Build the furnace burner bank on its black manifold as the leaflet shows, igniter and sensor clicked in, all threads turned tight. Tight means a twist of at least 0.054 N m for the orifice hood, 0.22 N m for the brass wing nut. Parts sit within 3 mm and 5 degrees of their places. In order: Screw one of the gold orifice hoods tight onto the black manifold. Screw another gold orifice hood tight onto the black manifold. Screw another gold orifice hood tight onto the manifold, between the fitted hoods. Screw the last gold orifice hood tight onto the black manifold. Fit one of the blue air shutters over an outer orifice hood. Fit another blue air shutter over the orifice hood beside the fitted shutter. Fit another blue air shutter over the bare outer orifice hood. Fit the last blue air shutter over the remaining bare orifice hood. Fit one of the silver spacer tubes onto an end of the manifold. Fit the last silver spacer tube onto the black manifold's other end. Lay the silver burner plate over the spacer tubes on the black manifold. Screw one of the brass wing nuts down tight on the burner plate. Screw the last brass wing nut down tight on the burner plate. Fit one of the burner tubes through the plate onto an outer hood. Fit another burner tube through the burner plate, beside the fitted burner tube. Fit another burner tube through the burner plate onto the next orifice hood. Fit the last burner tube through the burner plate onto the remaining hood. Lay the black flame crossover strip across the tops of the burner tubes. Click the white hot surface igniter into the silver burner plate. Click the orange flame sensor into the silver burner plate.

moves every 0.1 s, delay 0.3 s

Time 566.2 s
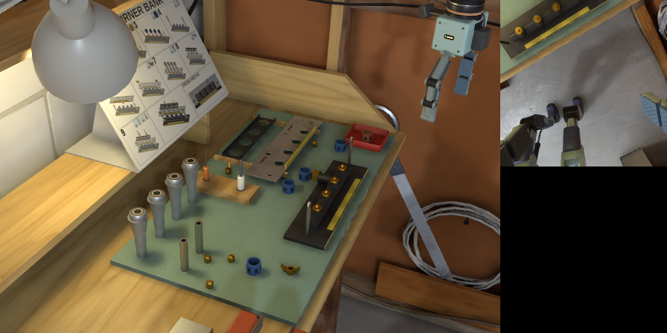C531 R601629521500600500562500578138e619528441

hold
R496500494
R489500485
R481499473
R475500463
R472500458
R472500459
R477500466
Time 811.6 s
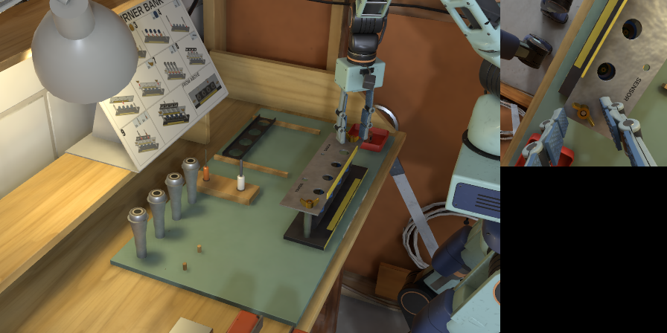C531 R568674578500600501407500465048e575545513

R482468493500494500500e505502470
R468469489500490499500e498511465
R455478485500486499500e494513472
R449490482500484500500e493511483
R446497482499483500500
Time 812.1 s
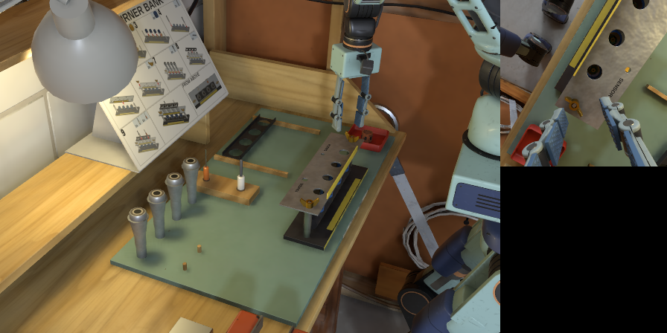C531 R563664576500600501409500458048e578544506

R446499482499483500500
R445500482500482501500
R445500481500482501500
R445500481499483501500
R445500482499483501500
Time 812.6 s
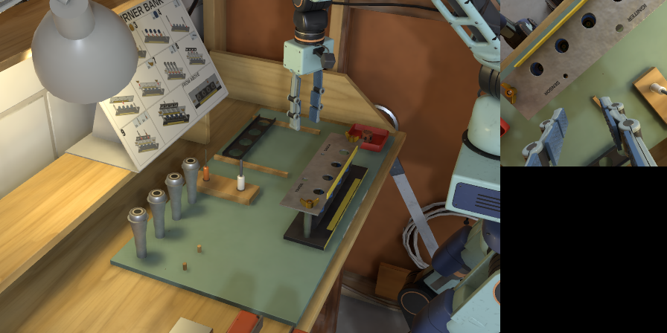C531 R535659566501600501426501433048e574551496

R445500482500482501500
R445500481500482501500
R445500481499483501500
R445500482499483502500
R447501483500483502500e481526511
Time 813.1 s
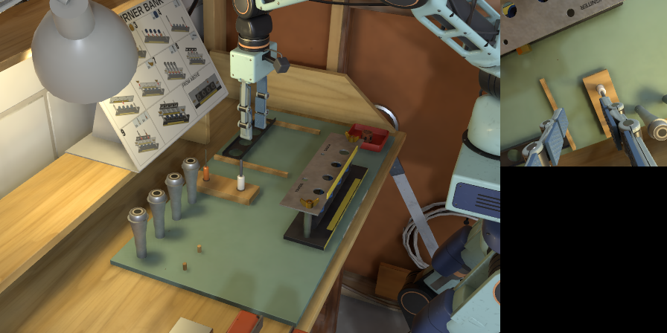C531 R506659555501600501452502412048e566559496

R452504484500485501500e481528513
R465508488499489501500e485523512
R478509494499493502500
R489506497499496502500
hold
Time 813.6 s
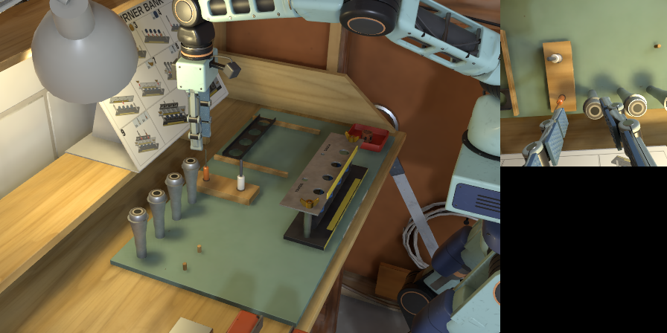C531 R478660545501600501480501402048e555573502

hold
hold
R500508500
R500517500
R500521500
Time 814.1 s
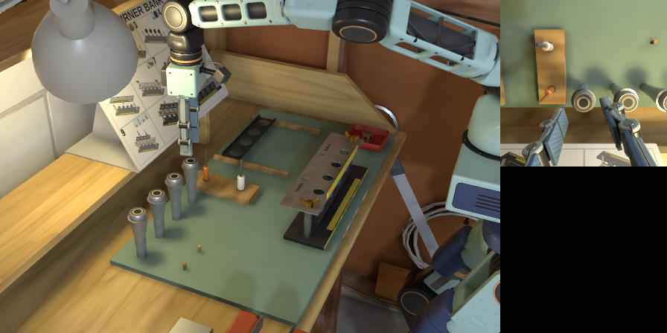C531 R474662543500600500485500401048e552577504

R500520501
R500516501
R500511500
hold
R500502500
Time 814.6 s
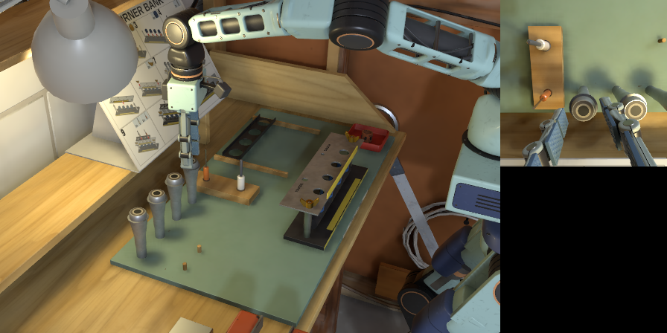C531 R474671543500600500485500401048e551580504

hold
hold
R500500500500500500460
R500500500500500500460
R500500500500500500460
R500500500500500500462
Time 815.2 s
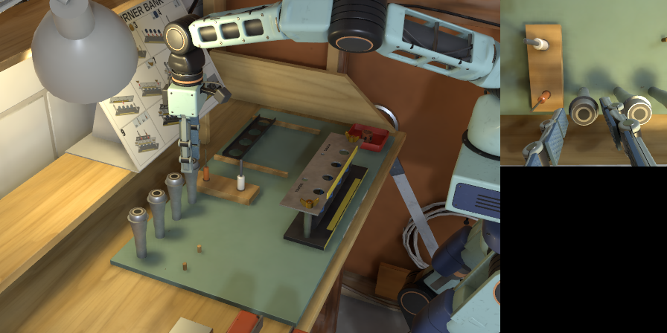C531 R474673543500600500485500401048e551582504

hold
hold
R500494500
R500483500
R501471500501499500500
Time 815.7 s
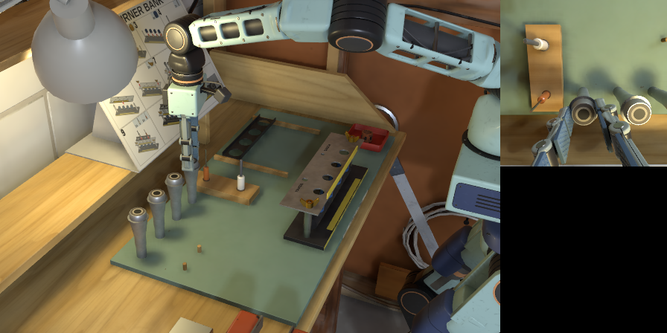C531 R474673543500600500485500401033e551581504

R504461501500497500500
R513459503500488500500
R527460506500475499500
R540465507500463499500e528459493
R548476509500456499500e533457494
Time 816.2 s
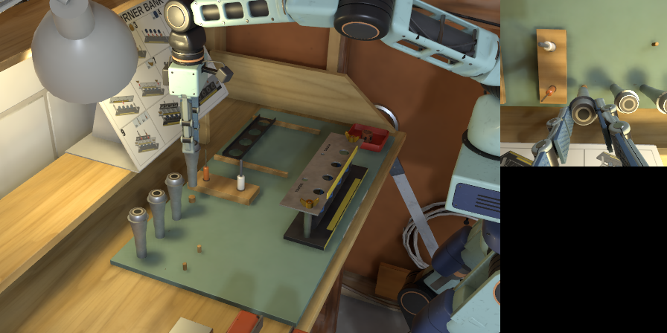C531 R476659544499600500489500401032e553576504

R552485511500451499500e536456501
R555488512500449499500e539457507
R556489512500448499500
R555489511500448499500
R554489511500448499500
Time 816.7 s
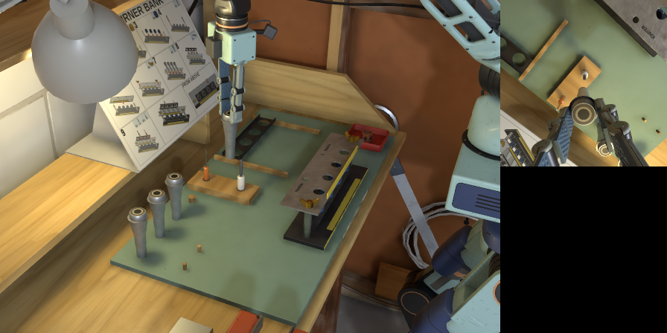C531 R499645549499600500561501421032e569553503

R555489511500448499500
R555489511501449499500
R555489511501450499500
R555491512500449498500
R555495512500448498500
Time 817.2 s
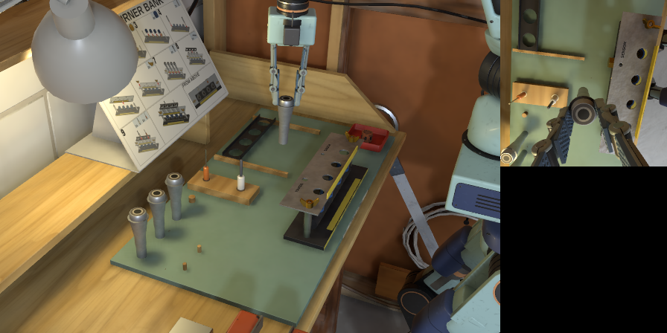C531 R529640556498600500600502507032e595532514

R550505511500453499500
R539518508500463499500
R526526506500475499500
R512525503501488499500
R504518502
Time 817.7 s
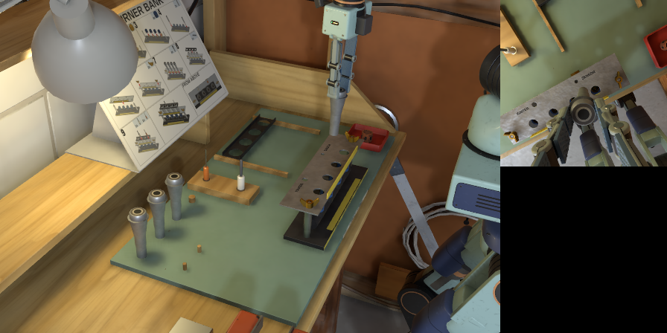C531 R557639563499600499556501583032e623524527

hold
R500501500500500500500
hold
hold
hold
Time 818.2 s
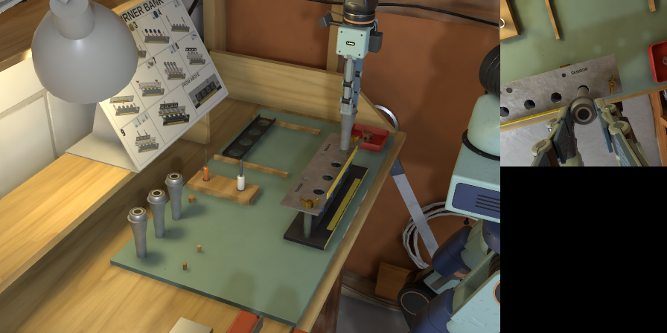C531 R562648564500600500541500591032e621524526

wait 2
R500504501
R501508501
R500510500
R500508500
R500505500
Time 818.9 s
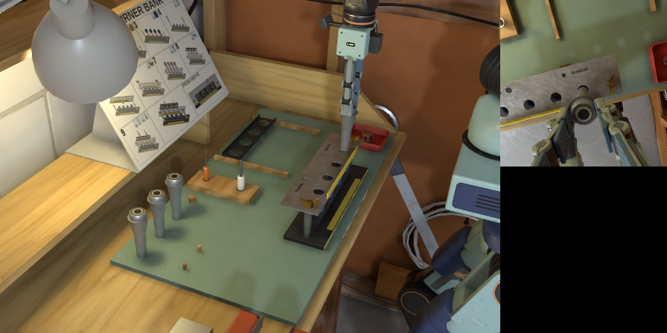C531 R562649565500600500541500591032e620524526

hold
hold
hold
R500505500
R501509500
R500509500
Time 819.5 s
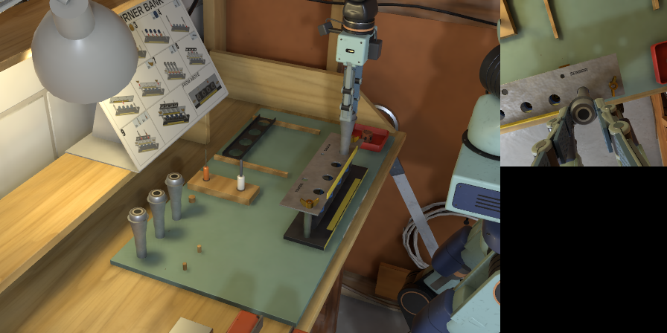C531 R562652565500600500541500591032e617525525

R500506500e491502496
R500506500
R500505499
R500503500
hold
